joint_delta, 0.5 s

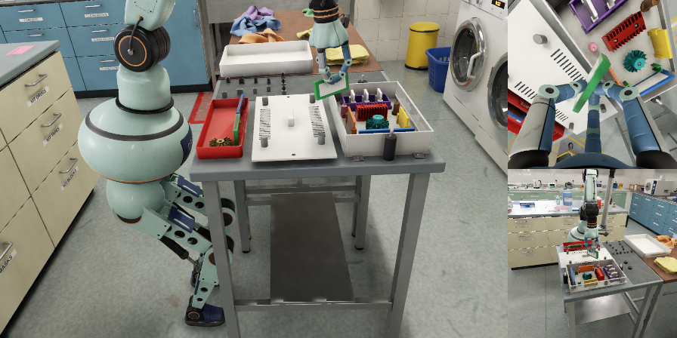R joints 15 13 103 6 48 50, 461 -113 129, 12 0 -99, 38 -92 4, 6, tips 0 -17 146, 7 5 143, -4 5 145. Torso joints 202. Base. Camera 276 -1119 513, -3 84 -54, 100 -1 -7

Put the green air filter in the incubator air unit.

R586647274534561619499t500519490i483490488m518485485 B500500500
